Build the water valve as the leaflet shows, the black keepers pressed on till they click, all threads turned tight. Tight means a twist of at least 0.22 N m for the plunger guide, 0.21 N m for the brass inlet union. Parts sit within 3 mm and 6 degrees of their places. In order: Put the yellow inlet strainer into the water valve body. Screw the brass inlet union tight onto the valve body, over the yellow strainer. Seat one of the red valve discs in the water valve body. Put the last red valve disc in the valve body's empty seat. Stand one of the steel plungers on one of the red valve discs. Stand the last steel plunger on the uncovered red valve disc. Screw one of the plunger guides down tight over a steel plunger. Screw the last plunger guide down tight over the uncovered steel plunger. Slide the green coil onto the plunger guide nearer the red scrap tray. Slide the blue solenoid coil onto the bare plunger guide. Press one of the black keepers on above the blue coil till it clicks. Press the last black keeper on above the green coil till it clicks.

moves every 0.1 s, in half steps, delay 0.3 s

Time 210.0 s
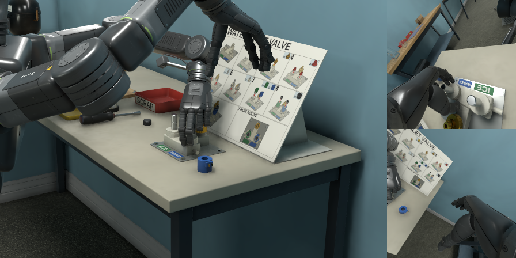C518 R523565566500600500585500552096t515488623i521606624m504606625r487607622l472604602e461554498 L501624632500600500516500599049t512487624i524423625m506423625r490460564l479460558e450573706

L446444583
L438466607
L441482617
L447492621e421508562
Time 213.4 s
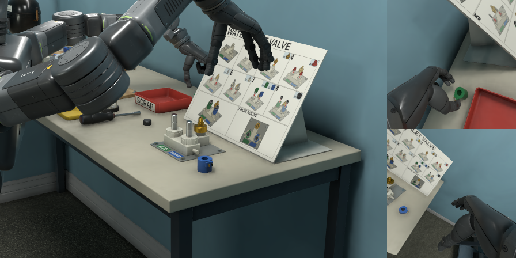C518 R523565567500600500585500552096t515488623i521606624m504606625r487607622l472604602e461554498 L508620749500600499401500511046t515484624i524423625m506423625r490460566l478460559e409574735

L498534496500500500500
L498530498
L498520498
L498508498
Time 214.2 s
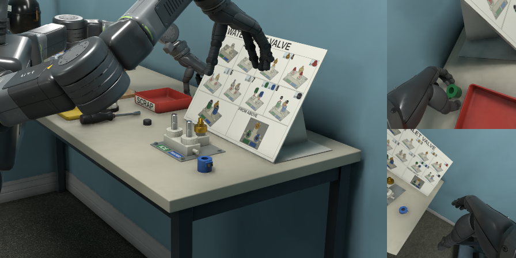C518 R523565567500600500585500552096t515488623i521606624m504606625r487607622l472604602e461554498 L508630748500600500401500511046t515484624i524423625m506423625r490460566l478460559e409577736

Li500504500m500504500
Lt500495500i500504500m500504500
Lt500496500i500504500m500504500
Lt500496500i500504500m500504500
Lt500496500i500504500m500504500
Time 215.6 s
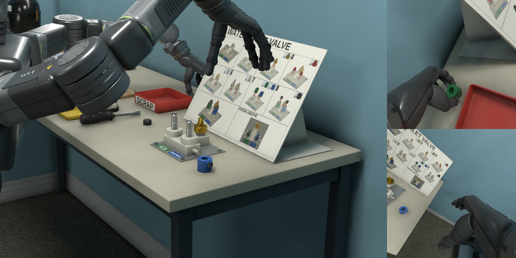C518 R523565567500600500585500552096t515488623i521606624m504606625r487607622l472604602e461554498 L508629748500600500401500511027t515474624i523432625m506432625r490460564l479460558e409577736

L488420478500512500500r500500497l500499498e496472500
L477402460500516500500
L469396443500522500500i499508498r500499497l500499498
L458408427500526500500
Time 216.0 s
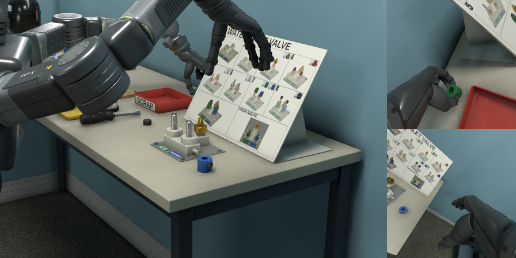C518 R523565567500600500585500552096t515488623i521606624m504606625r487607622l472604602e461554498 L507624747500600500401500513026t515474624i524432625m506432625r490460561l479460555e408575736

L458416413500528500500
L458430403500530502500t502484496r500499498l500499498
L458438395500532502500e488480498
L460448391500534500500
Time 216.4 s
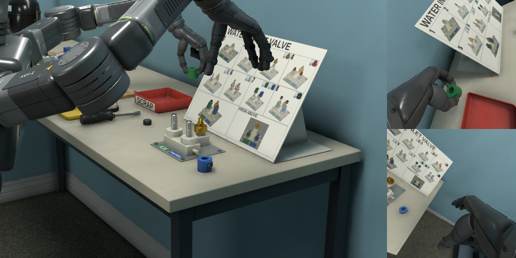C518 R522565567500600500585500552096t515488623i521606624m504606625r487607622l472604602e461554498 L501604736500600500404500528026t515474624i524432625m506432625r490459558l478459553e404570736

L463452385498534500500r499498499
L471460381498534502500
L477466376498536502500
L483474376500536500500
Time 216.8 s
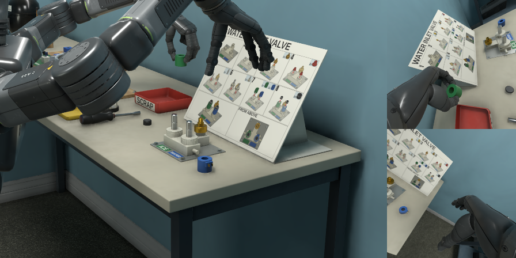C518 R523565567500600500585500552096t515488623i521606624m504606625r487607622l472604602e462554498 L494592718500600501411500546026t515474624i524432625m506432625r490459556l478458551e400567737

L489482376500536500500e546472481
L497490374498536500500e552470477
L501500376498536500500
L507516378498534500500
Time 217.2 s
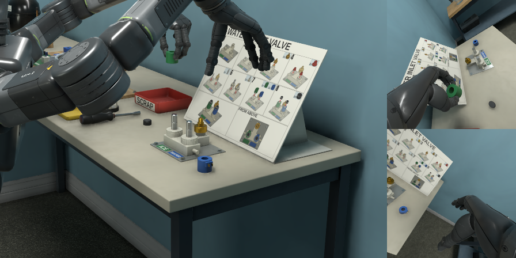C518 R523565567500600500585500552096t515488623i521606624m504606625r487607622l472604602e462554498 L488584691500600501428499569026t515474624i524432625m506432625r490457556l478458551e405564735

L511532382498534500500
L514558400498532500500e565504467
L512576422500526500500
L507574454500518500500
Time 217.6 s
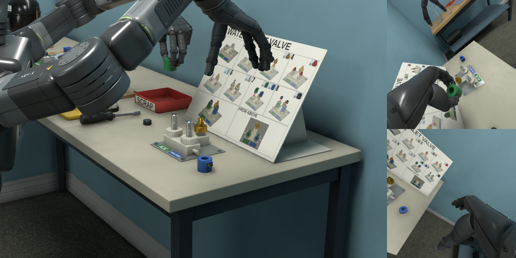C518 R523565567500600500585500552096t515488623i521606624m504606625r487607622l472604602e461554498 L488584664500600501448500585026t515474624i524432625m506432625r490457556l478458551e418559729

L502558478498512500500
L498544494
L498530498500502498500
L498512500500502498500
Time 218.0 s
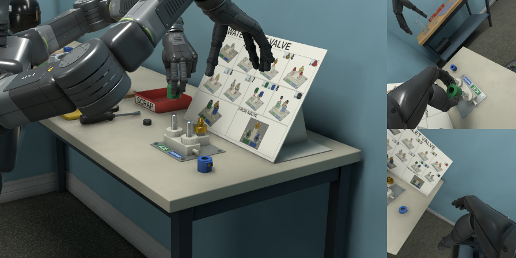C518 R523565566500600500585500552096t515488623i521606624m504606625r487607622l472604602e462554498 L491599647499600501466499594026t515474624i524432625m506432625r490457556l478458551e430562723

L498502500
hold
hold
hold
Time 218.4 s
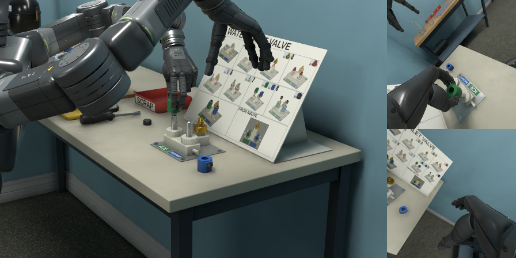C518 R523565567500600500585500552096t515488623i521606624m504606625r487607622l472604602e462554498 L491606646500600500469500595026t515474624i524432625m506432625r490457556l478458551e431565723

hold
L498498502
hold
L498498502
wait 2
L498504500
L498512500
L498514500
L498510500
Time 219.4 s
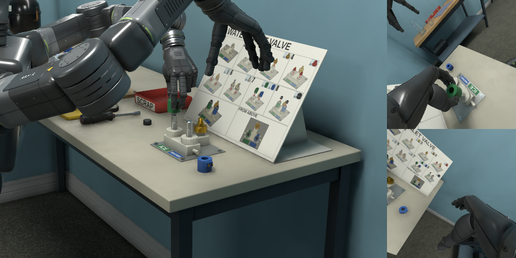C518 R523565567500600500585500552096t515488623i521606624m504606625r487607622l472604602e462554498 L491606647500600500469500595026t515474624i524432625m506432625r490457556l478458551e431566724

hold
hold
hold
L498510500e502500498
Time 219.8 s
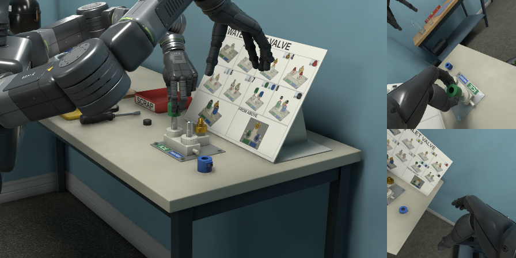C518 R523565567500600500585500552096t515488623i521606624m504606625r487607622l472604602e462554498 L491609647500600500469500595026t515474624i524432625m506432625r490457556l478458551e431567724

L498520500e500502500
L496526500
L496526500500502500500
L498522500
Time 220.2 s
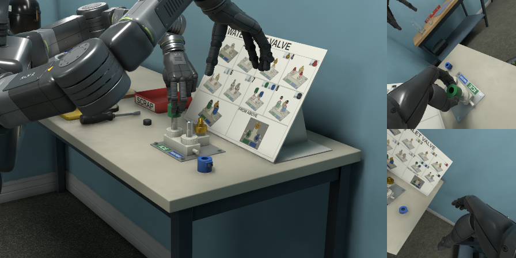C518 R523565567500600500585500552096t515488623i521606624m504606625r487607622l472604602e461554498 L491609647500600500469500595026t515474624i524432625m506432625r490457556l478458551e431567724

L498518500
L498514500
L498510500
hold
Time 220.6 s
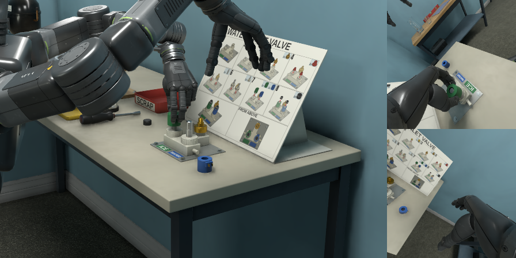C518 R523565567500600500585500552096t515488623i521606624m504606625r487607622l472604602e461554498 L491615647500600500470500595026t515474624i524432625m506432625r490457556l478458551e431569724

hold
L498500500t501489498i499506499m500506498
Lt500496499i500502499m500502499
Lt500501500i500499500m500499500
